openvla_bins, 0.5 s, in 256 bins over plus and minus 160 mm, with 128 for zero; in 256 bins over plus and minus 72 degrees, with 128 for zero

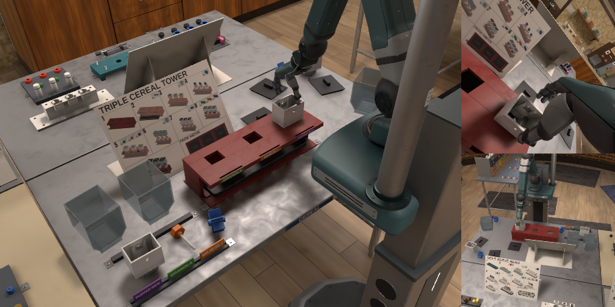R 184 -187 1421, 16 75 64, -57 -45 68, 77, tips 15 1 125, 21 93 126, 4 92 125. Base. Camera 1811, -4 -75 -66

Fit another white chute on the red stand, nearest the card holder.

127 114 117 128 128 128 203 128 128 128 128 128 128 128 128 128 128 128 128
